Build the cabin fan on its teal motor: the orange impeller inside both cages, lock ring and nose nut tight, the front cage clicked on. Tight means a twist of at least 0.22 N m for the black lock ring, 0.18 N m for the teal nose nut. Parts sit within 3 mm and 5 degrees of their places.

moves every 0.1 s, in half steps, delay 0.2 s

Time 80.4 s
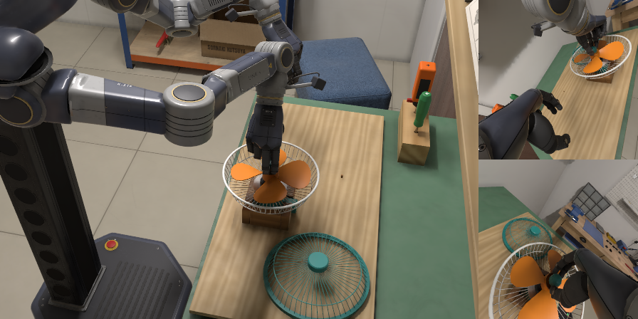C544 R518721475500600500492500400023t514528624i523567625m506565624r490543556l478541551e476654440 L526710544500600499434500575048t515485624i523422626m506422626r490460566l479460559e458701602

R494500497500396500500t500499500r500499501l500499501
R496498497500396500500t500499500r500499502
R498498498500396500500t500499500l500500501e463480416
R498498500502394500500r500499502l501500502e455478416
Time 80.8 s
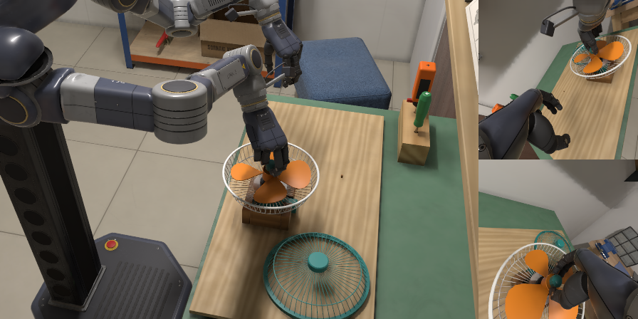C544 R518721475500600499563500422026t514527624i523568625m506567624r490543556l478541551e472647425 L526710544500600499434500575048t515485624i523422626m506422626r490460566l479460559e458701602

R498498500502394500500t501498501i500501500m500501501l500500503
R498498498502402498500m500502501r500497504e447484427
R498496498502410498500r500499506l501498503
R498498498502418500500l501498503
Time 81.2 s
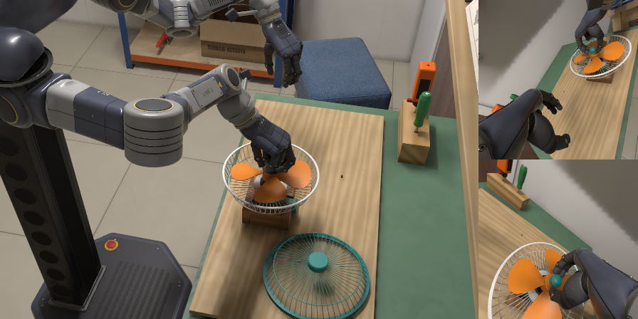C544 R518721475499600499600501492028t514525624i523569625m506568625r490541559l478540554e461642407 L526710544500600499434500575048t515485624i523422626m506422626r490460566l479460559e458701602

R502498498502430500500l501499503e474488475
R502496498502440498500r500500502
R502496498502446498500r500500502l500500502
R502498500500446500500
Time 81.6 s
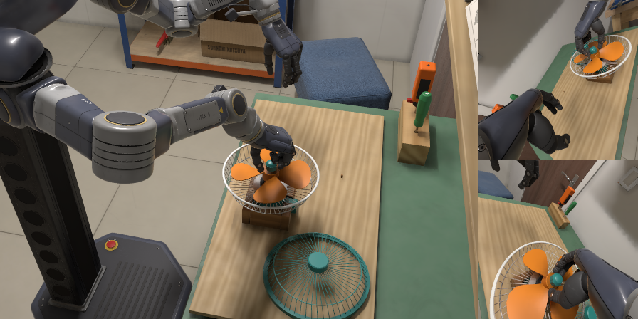C544 R518721475500600499587501549030t515524625i523569625m506569625r490540564l479539558e455640400 L526710543500600499434500575048t515485624i523422626m506422626r490460566l479460559e458701602

R500500500500442500500e490596478
R498498500500438500500e492620488
R496498497500434500500e499614508
R498500500500422500500
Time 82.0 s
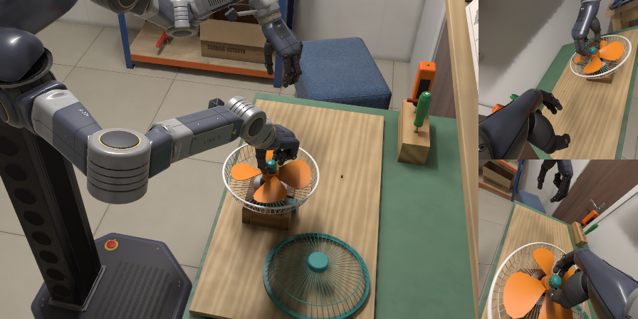C544 R518721475500600500559500581030t515524625i523569625m506569625r490540566l479539559e453657396 L526710544500600499434500575048t515485624i523422626m506422626r490460566l479460559e458701602

R498502500500408500500t500504500i500498500m500498500
R498500500500398500500t500506500i500495500m500496500
R498500502500396500500t500506500m500496500
R498498502500428498500t500505500i500495500m500496500
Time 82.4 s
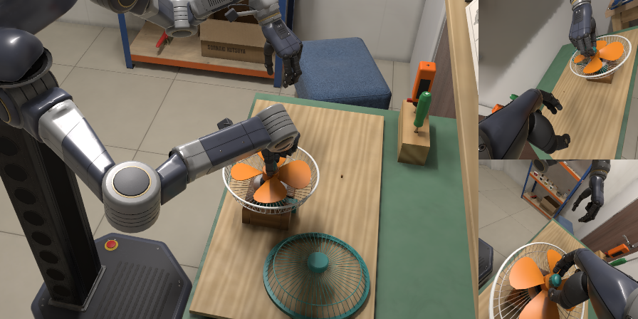C544 R518721474500600500500500600027t515526625i523568625m506568625r490540566l479539559e460669407 L526710543500600500434500575048t515485624i523422626m506422626r490460566l479460559e458701602

R498496500498468498500t500500499i500496500m500496500
R498498498498502500500t500508497i500497499m500498499r500500499e500490500
R498498500498528500500t500517494i499494497m500495497r500500497l501501498
R498498498498560500500t501525492i499491497m500492496
